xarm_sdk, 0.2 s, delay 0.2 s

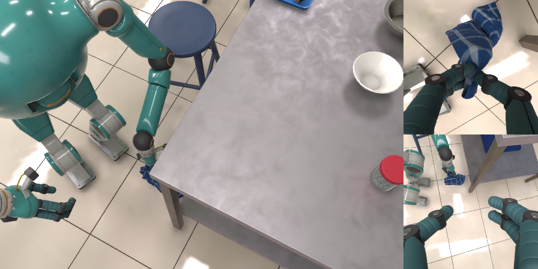R 446 -169 833, 8 52 -85, 97 14 18, 50, tips 0 -34 145, 12 33 146, -12 33 147. L 333 136 259, 1 1 -100, 91 -42 1, 1, tips 0 12 144, 12 0 147, -12 -12 144. Camera 852 -93 1723, -29 29 -91, 70 72 0
right.set_servo_cartesian([445.6, -169.4, 832.7, 168.1, -29.5, 104.1])
right.set_gripper_position(335)
right.move_thumb(0.0, -33.9, 145.2)
right.move_index(11.5, 32.6, 146.2)
right.move_middle(-11.5, 33.1, 146.6)
left.set_servo_cartesian([333.0, 135.7, 259.5, 179.4, -0.7, 65.0])
left.set_gripper_position(4)
left.move_thumb(0.0, 11.7, 144.0)
left.move_index(11.5, 0.1, 146.8)
left.move_middle(-11.5, -12.2, 143.5)

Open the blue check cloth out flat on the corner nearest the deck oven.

right.set_servo_cartesian([446.3, -169.4, 865.6, 168.1, -29.4, 104.1])
right.set_gripper_position(332)
right.move_thumb(0.0, -34.0, 145.2)
right.move_index(11.5, 32.2, 145.9)
right.move_middle(-11.5, 32.9, 147.2)
left.set_servo_cartesian([330.9, 135.8, 293.0, 179.8, -0.4, 65.0])
left.set_gripper_position(0)
left.move_thumb(0.0, 3.5, 140.8)
left.move_index(11.5, 10.3, 141.8)
left.move_middle(-11.5, -12.7, 143.5)
